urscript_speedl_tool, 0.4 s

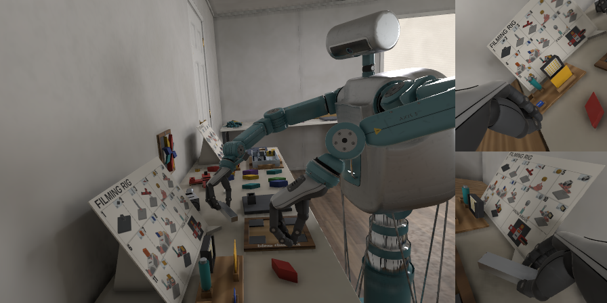R -51 387 992, 16 91 -39, -92 -1 -40, 21, tips 14 27 124, 24 63 126, 6 63 125. L 105 301 558, 0 100 0, 100 0 -7, 0, tips 15 -43 124, 24 -52 125, 7 -52 125. Base. Camera 454, -2 19 98, 100 8 0

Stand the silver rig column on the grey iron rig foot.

speedl(in_tool([0.033, -0.057, -0.133, 0.15, -0.54, -0.41]), a=5) # right
rq_move(241) # right
set_thumb([0.002, 0.007, -0.005]) # right
set_index([-0.002, -0.003, 0.000]) # right
set_middle([0.000, -0.003, 0.000]) # right
speedl(in_tool([0.000, 0.000, 0.000, 0.00, 0.00, 0.00]), a=5) # left
rq_move(255) # left
set_thumb([0.000, 0.000, 0.000]) # left
set_index([0.000, 0.000, 0.000]) # left
set_middle([0.000, 0.000, 0.000]) # left
set_base([0.000, 0.000, 0.000])
